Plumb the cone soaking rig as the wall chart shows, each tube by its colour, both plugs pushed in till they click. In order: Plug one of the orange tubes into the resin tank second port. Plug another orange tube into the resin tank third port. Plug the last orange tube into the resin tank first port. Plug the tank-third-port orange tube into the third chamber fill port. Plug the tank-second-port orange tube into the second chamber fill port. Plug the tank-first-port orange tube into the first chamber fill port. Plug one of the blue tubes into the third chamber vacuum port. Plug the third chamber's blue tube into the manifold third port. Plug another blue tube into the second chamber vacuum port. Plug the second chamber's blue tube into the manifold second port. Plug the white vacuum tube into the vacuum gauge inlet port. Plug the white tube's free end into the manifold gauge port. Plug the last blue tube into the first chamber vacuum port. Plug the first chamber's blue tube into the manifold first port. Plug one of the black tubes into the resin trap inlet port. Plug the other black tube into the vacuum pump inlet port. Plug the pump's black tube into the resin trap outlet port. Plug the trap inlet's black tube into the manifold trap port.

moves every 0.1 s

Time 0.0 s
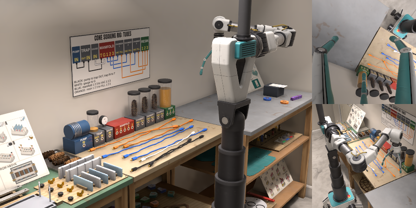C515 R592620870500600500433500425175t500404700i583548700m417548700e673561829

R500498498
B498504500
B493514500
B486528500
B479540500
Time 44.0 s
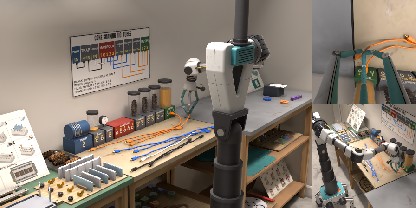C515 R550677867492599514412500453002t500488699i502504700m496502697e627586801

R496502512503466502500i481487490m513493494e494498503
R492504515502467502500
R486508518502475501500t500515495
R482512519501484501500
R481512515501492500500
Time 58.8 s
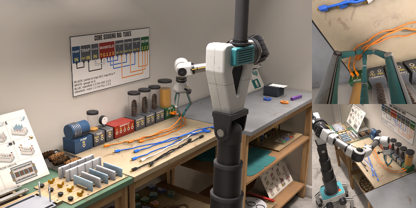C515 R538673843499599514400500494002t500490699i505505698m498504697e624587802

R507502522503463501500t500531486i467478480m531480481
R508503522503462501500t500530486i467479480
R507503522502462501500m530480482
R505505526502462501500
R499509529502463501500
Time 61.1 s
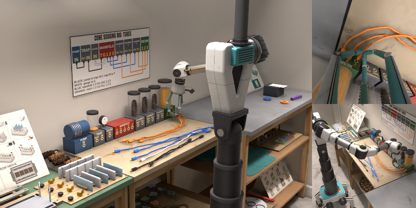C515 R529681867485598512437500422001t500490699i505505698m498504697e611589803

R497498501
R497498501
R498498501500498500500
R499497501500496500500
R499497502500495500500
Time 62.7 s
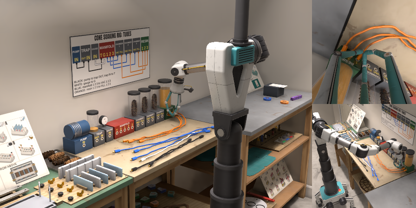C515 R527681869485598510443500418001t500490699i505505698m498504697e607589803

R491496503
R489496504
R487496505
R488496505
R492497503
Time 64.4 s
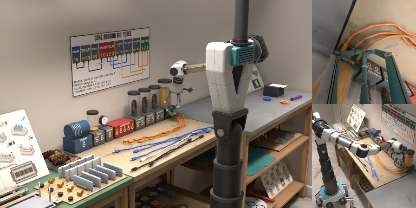C515 R526681870484598511443500418007t500488699i507506698m494505697e606589803

R501498498i510503502m489504503
Rt500499500i503501500
hold
hold
Ri499499500m499500500
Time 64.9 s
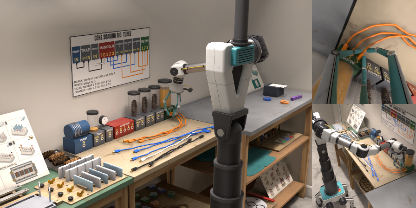C515 R526681870484598511443500418021t500484699i515508699m485508700e606589803

R500495498
R502491497
R502482492500499500500
R502474485500497500500m501500499
R496471472500491499500
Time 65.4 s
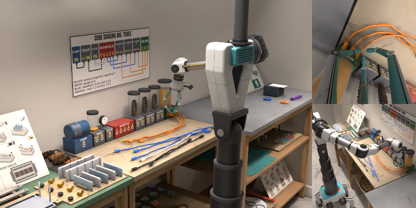C515 R527675867484598510444500417020t500484699i514508699m485508699e610587803

R486475457499484499500m501500500e511490502
R475482445499479498500e504493501
R469489439499476498500e496497501
R467495437499475498500
R468499436499475497500
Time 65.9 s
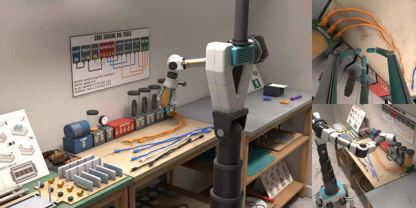C515 R516669843484599505474501404020t500484699i514508699m486508700e612585804

R468500436499475497500
R468501436499475497500
R467500437499475498500
R467501437499475498500e473504498
R467501437500475498500
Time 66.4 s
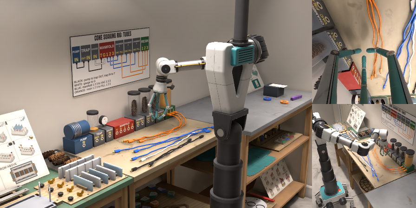C515 R502670816488599499511500401020t500484699i514508699m486508700e602588803

R467501437500475498500
R467500436500475498500
R467500437500475498500
R468500439501476498500
R471500445501478498500
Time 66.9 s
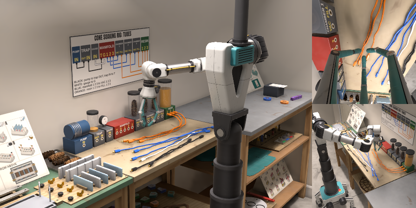C515 R488671789492600496547500412020t500484699i514508699m486508700e586590800

R477501453501482499500e469501491
R482500464500486499500
R488499475500490500500
R493499484500494500500
R496499491500497500500
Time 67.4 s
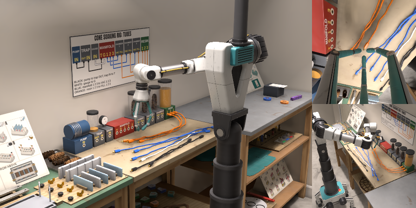C515 R481671776494600495562500421020t500484699i514508699m486508700e576590797

R498499495
R499499497500499500500
hold
hold
hold
R507507502
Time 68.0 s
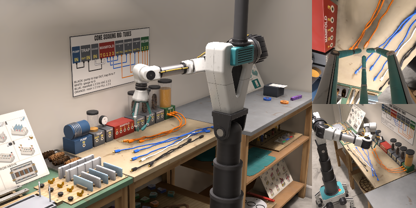C515 R481671776494600495563500422020t500484699i514508699m486508700e575591797

R513516504
R519527506
R519532506
R514532504
R508525502
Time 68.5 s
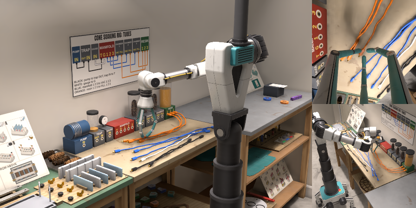C515 R487682779494600495563500422020t500484699i514508699m486508700e581595797

R503517499
R500510498
hold
R500501498
hold
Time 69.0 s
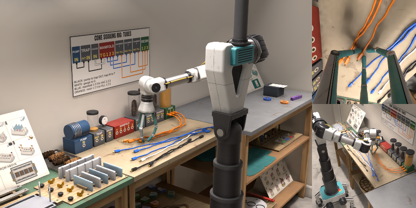C515 R488687779494600495563500422020t500484699i514508699m486508700e581597796

hold
R501501500t500504500i496498500m505497500
R502503500
Rt500504500i496498500m505497500
Rt500499500i497498500m500499499
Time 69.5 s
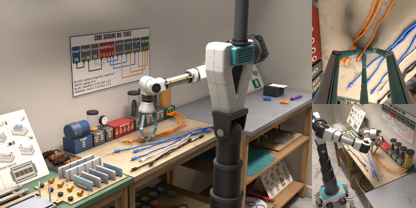C515 R488688779494600495562500422013t500486700i510506699m489507700e582598796

R501503499i497498501
Ri497498501
Ri497498501
Ri497498500
R499502499i497498500
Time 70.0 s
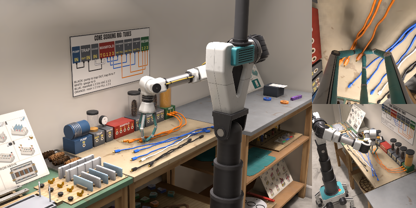C515 R489688779494600495562500422011t500485699i506504699m488507699e582598796

R499501499i497498500
R500498499
R500493499i497498500
R502481502500502500500i497497500
R506470507500505501500i496497500
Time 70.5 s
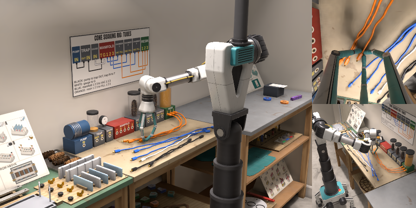C515 R489686779494600495562500422010t500485700i504502700m488507699e582597797

R517466522500513501500i496497500
R527470537499521502500t500505498i494496497m505497498
R535477548499528502500t500517494i480489489m520489492
R537483552499531502500t500527489i468482480m531482484e547486511
R538488552499531502500t500527489i468481480m528484485
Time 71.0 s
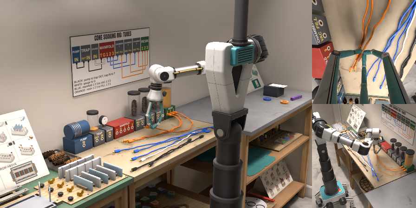C515 R498675793490599496540500408002t500487699i502501699m495503697e598591802

R537491553499531502500t500518494i477486488m516491493
R537495553500531502500t500513496i482490492m509495497
R537497553500532503500
R537501553501532503500t500498501i499500500m498501504
R537502553501531503500m498501503
